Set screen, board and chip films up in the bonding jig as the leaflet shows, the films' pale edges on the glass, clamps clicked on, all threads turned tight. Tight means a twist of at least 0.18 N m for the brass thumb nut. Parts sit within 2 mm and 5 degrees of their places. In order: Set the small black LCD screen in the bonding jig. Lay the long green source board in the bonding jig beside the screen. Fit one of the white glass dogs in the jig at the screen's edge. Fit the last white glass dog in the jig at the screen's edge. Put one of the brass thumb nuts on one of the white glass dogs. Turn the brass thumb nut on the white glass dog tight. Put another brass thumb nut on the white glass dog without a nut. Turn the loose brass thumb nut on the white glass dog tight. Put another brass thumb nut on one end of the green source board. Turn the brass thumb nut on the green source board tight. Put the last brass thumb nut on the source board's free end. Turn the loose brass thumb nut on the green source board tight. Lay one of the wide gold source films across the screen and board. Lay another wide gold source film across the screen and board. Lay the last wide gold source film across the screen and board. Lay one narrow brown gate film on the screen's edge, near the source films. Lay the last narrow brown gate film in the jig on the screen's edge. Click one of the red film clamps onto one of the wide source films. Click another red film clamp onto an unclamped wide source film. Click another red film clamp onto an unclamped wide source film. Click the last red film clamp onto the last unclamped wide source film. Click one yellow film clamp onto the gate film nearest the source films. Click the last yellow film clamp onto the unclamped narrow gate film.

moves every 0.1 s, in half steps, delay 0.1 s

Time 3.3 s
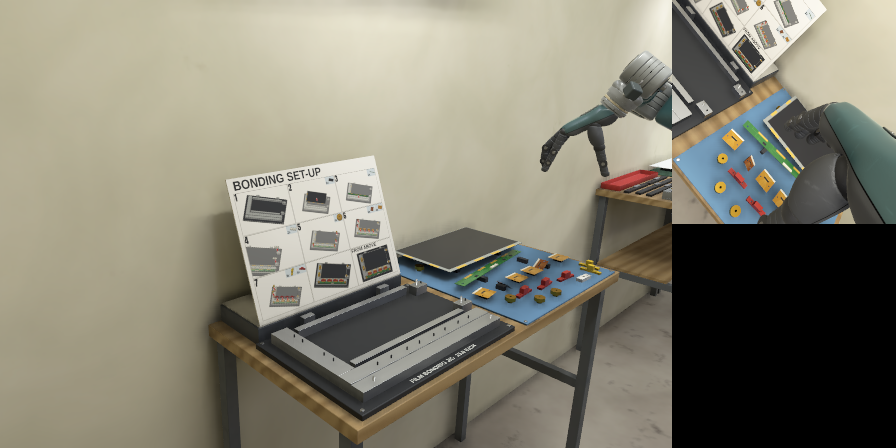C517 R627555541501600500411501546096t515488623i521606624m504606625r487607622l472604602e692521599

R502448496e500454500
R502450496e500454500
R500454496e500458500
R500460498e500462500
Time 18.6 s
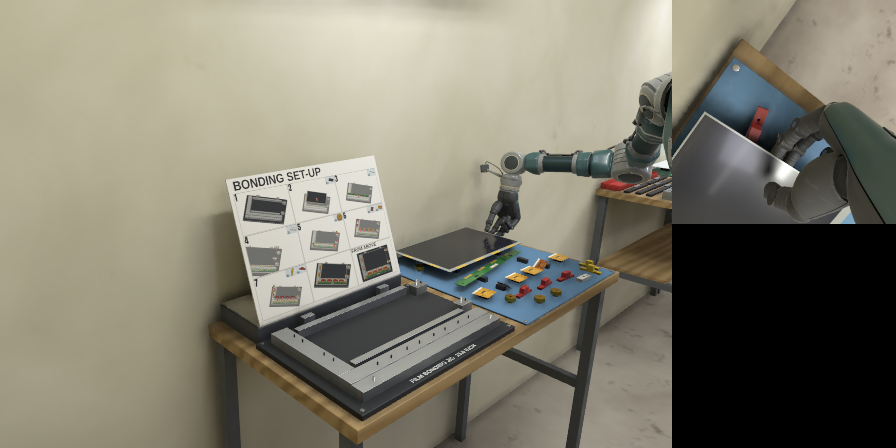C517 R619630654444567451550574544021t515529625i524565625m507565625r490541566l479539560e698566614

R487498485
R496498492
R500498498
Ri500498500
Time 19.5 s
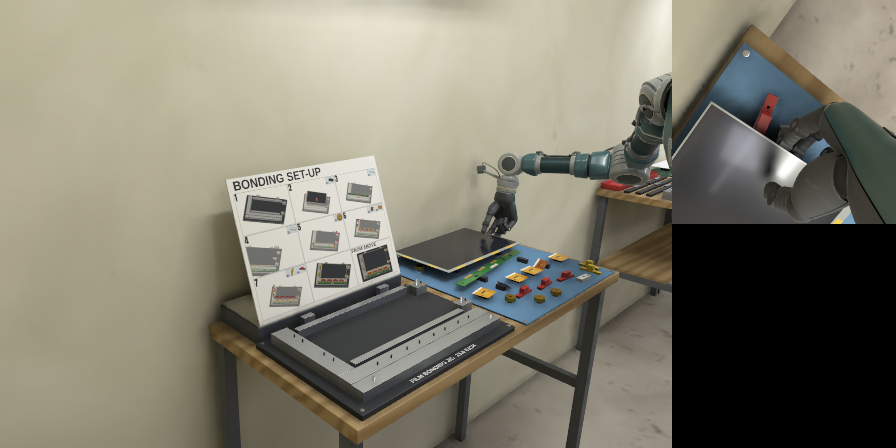C517 R616630652444567451550575544021t515529625i524565626m507565625r490541566l479539560e697567614

Ri499499499
hold
hold
hold
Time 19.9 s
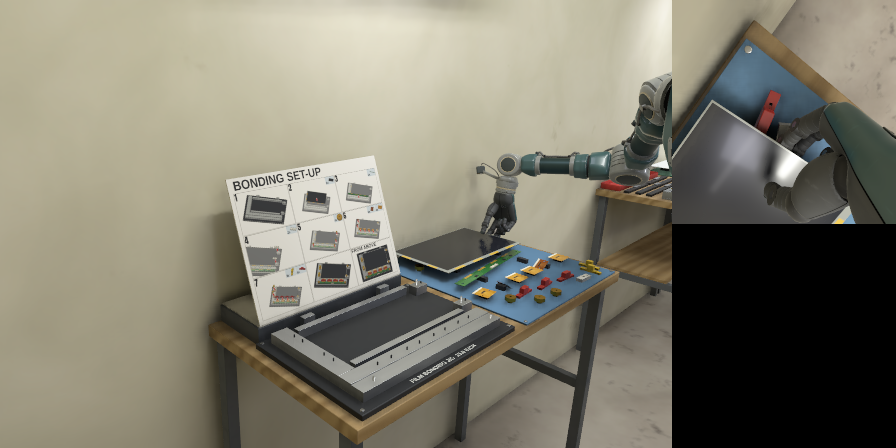C517 R615630651444567451550575544021t515529625i523564625m507565625r490541566l479539560e697567614

Rt500505500i500501500m500495500
Ri501502501
Rt500505500m500495500
Rt500505500m500495500
Rt500505500m500499500
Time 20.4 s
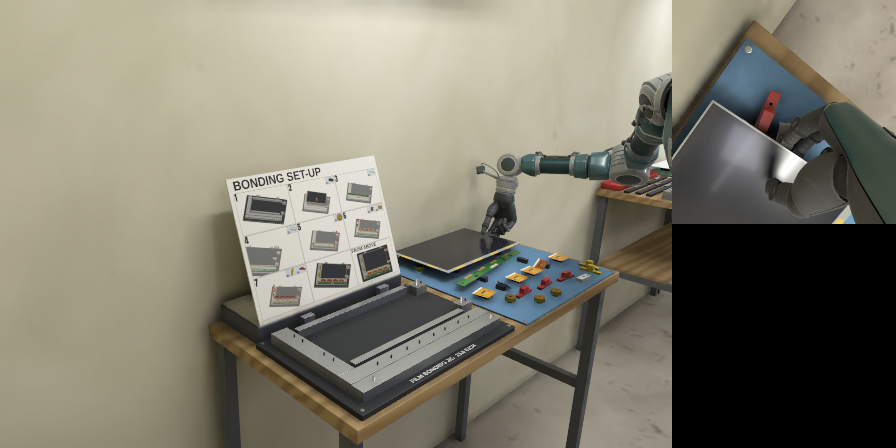C517 R615630651444567451550575544015t515533625i524566626m507561626r490541566l479539560e697567614

Rt500505500
Rt500505500
Rt500505500
Rt500502499i499497499m500497499
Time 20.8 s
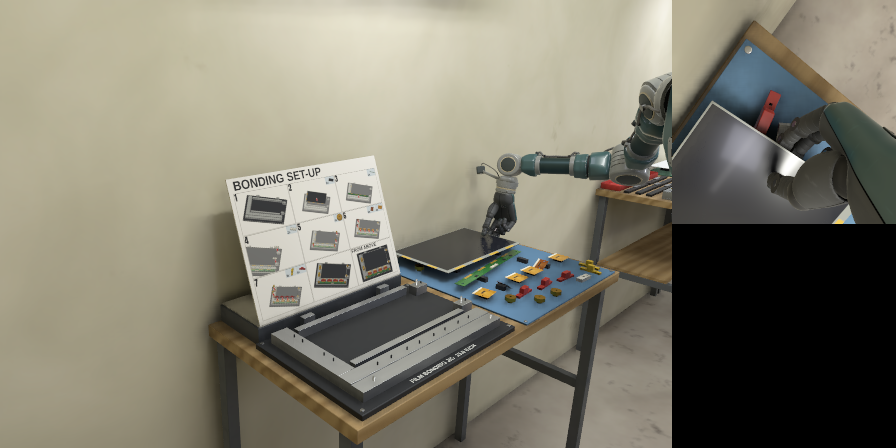C517 R615630651444567451550575544009t515539625i524566626m507560626r490541566l479539560e697567614

Rt501508496i499494498m499494497r500500499l500501498
Rt501515493i499491497m499490496r500500497l501500497
Rt502518492i499491497m499489495l501500497
Rt502515493r500500497l501500497
Rr500500497
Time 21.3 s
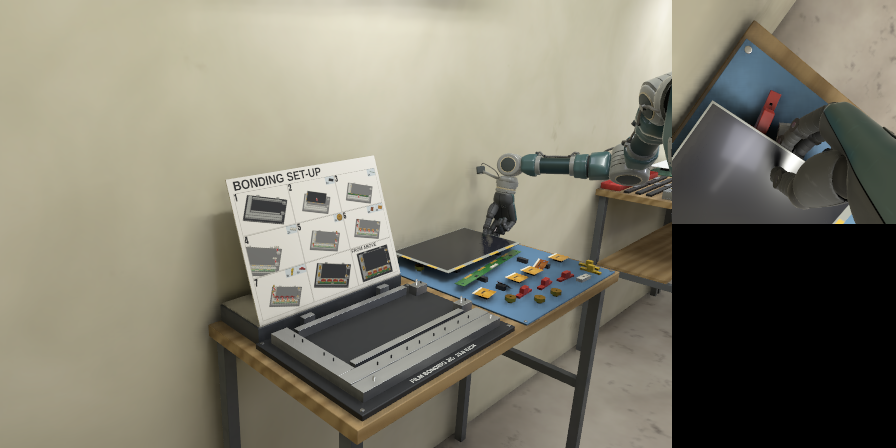C517 R615630651444567451550575544000t516545623i523561624m506558625r490541563l479539557e697567614

Rr500500497l500500498
Rr500500497l500500498
Rt501513495m499489495l500501498
R502496498496500502500t503525487i498487496m499483491r500501498
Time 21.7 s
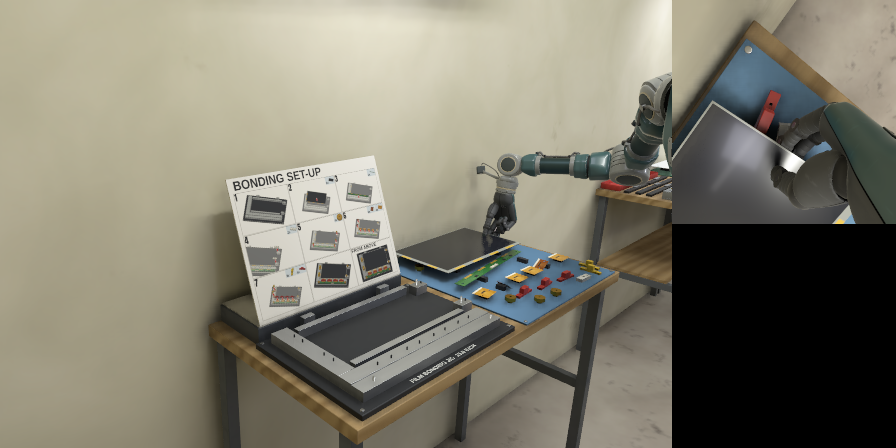C517 R615630651444566451550575544000t516545622i523561624m506558625r490540560l479539554e697567614

R502494500491500509500t506539473i497479491m498476485l500501499
R504494500485500517500t507539472i497479491r499501498l500501499
R506492502479500523500t506539472m496475484l500501499
R506490502476500528500r500501498l500501499
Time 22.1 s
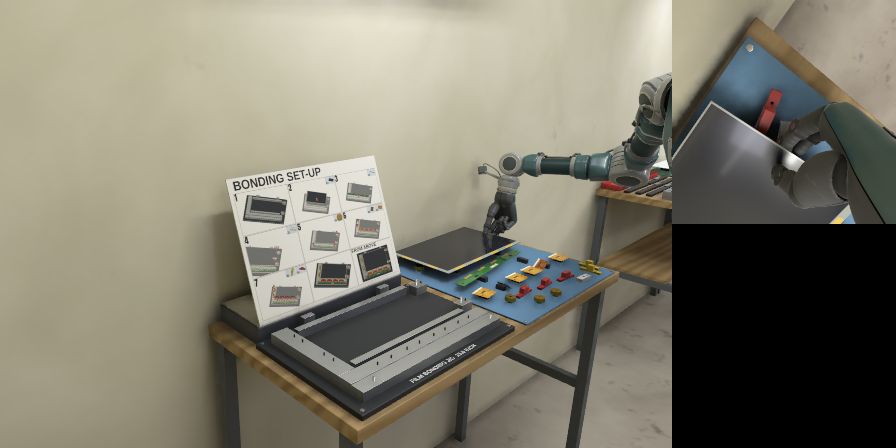C517 R615629651440559447545581539000t516547622i524559623m507557625r490541558l479541552e697569613

R504488502476500530500l500501499
R504486500476500530500
R504482500474500530500
R504480500474498530500
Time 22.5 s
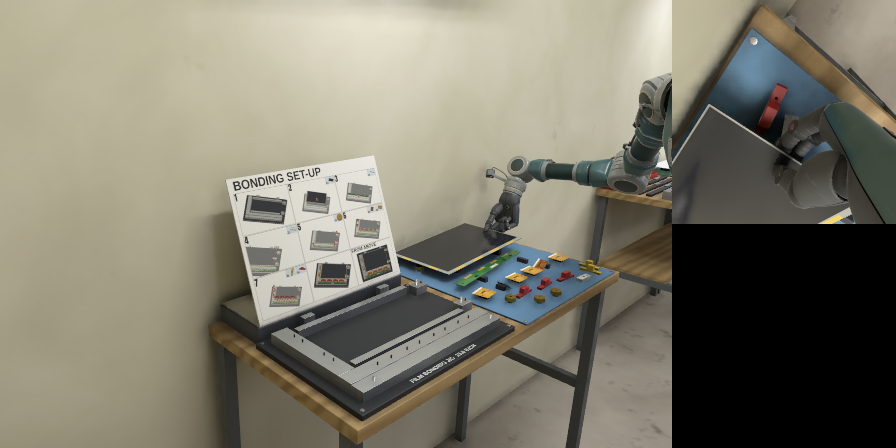C517 R616626652430535438526594523000t516547622i524557623m507556625r490542556l478542551e696572610

R504480500474498530500
R502480498474500530500
R502480498472500530500i496484493r499501500
R502476498474500530500
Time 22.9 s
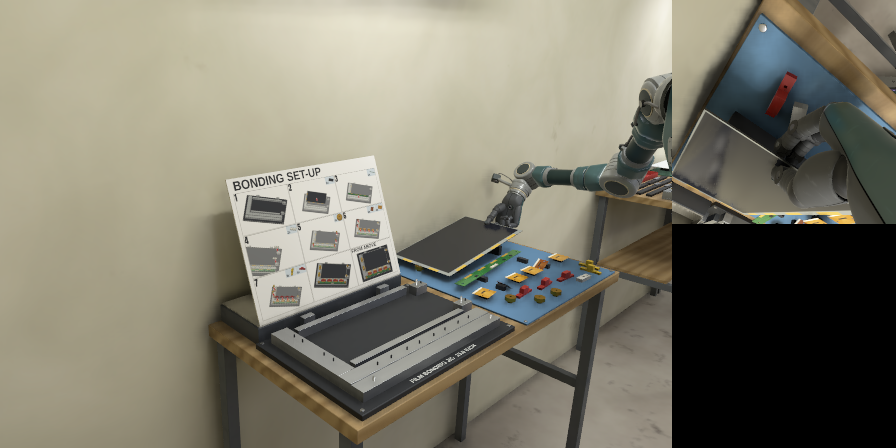C517 R616621652425507434505600505000t515546622i524556623m506556624r490542556l478542551e691574610

R502470498476500528500t507541470
R502470496477500523500
R502474496481500519500
R502480496489500515500
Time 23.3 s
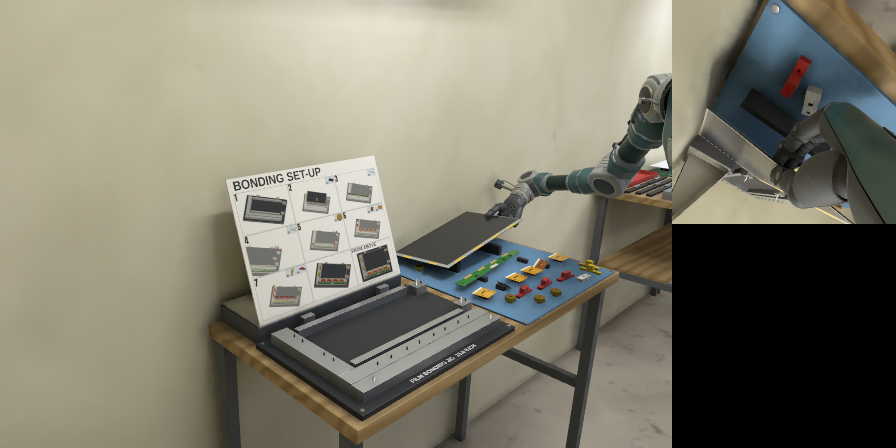C517 R616616652426482435487598488000t515544623i521556623m506556624r490543556l478542551e684574611

R502488494495500508500
hold
hold
R502496496
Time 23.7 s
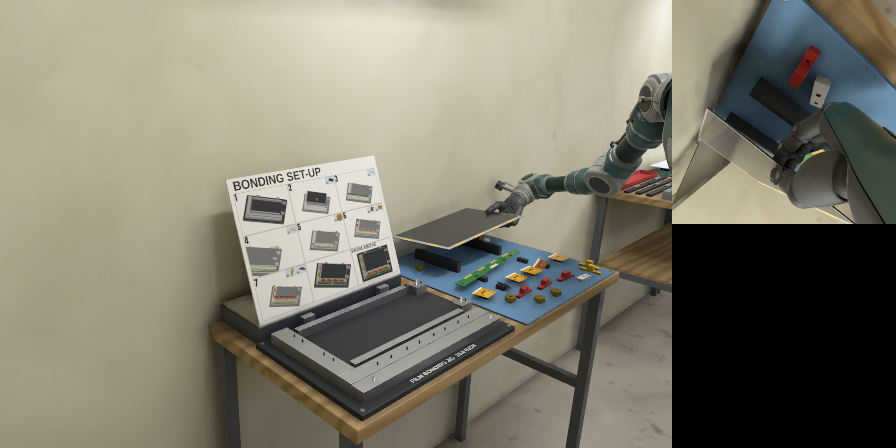C517 R616613652427475436481597483000t515544623i521556623m506556624r490543556l478542551e683574612

hold
R502494496496500504500
R502494494t506542470i500486494
hold
